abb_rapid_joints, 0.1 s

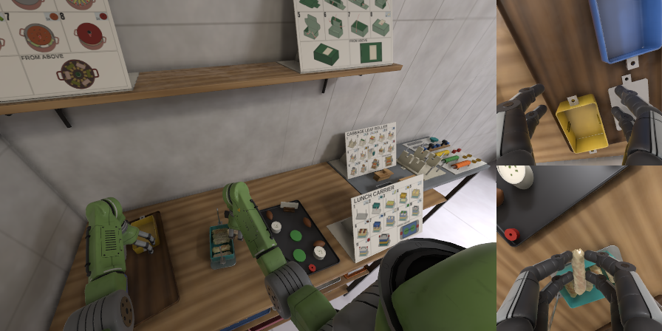R joints -9 1 43 61 130 134 -9, 527 -126 951, 0 0 -100, -85 52 0, 15, tips 18 -16 146, 18 15 146, -18 15 146, -18 -16 146. L joints 10 18 36 46 137 124 28, 591 287 951, 0 0 -100, 16 99 0, 106, tips 18 62 147, 18 -61 147, -18 -61 147, -18 61 147. Torso joints 832. Base. Camera 115 -27 1688, 72 -25 -65, -32 -95 0
T_ROB_R: MoveAbsJ [-9.1,1.4,43.0,61.4,129.9,134.4,-9.4], vmax, fine, tool0;
T_ROB_R: g_MoveTo 14.7;
T_ROB_R: Set_thumb [18.5,-16.2,146.0];
T_ROB_R: Set_index [18.4,14.5,146.1];
T_ROB_R: Set_middle [-18.4,14.8,146.4];
T_ROB_R: Set_ring [-18.4,-16.0,146.4];
T_ROB_L: MoveAbsJ [9.9,18.0,36.1,45.6,136.9,123.8,28.1], vmax, fine, tool0;
T_ROB_L: g_MoveTo 106.4;
T_ROB_L: Set_thumb [18.4,61.5,147.2];
T_ROB_L: Set_index [18.4,-60.9,147.0];
T_ROB_L: Set_middle [-18.4,-60.7,146.9];
T_ROB_L: Set_ring [-18.4,61.2,146.6];
Set_torso [831.5];
Set_base [0.0,0.0,0.0];

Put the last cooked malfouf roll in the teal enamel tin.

T_ROB_R: MoveAbsJ [-14.4,4.7,41.8,58.2,131.8,132.2,-15.9], vmax, fine, tool0;
T_ROB_R: g_MoveTo 0.1;
T_ROB_R: Set_thumb [18.5,-12.6,145.4];
T_ROB_R: Set_index [18.4,9.2,144.1];
T_ROB_R: Set_middle [-18.4,9.2,144.6];
T_ROB_R: Set_ring [-18.4,-10.5,144.6];
T_ROB_L: MoveAbsJ [9.9,18.1,36.0,45.5,136.9,123.7,28.1], vmax, fine, tool0;
T_ROB_L: g_MoveTo 106.2;
T_ROB_L: Set_index [18.4,-60.6,146.9];
T_ROB_L: Set_middle [-18.4,-61.0,146.9];
T_ROB_L: Set_ring [-18.4,61.1,146.6];
Set_base [-0.1,-0.1,0.0];
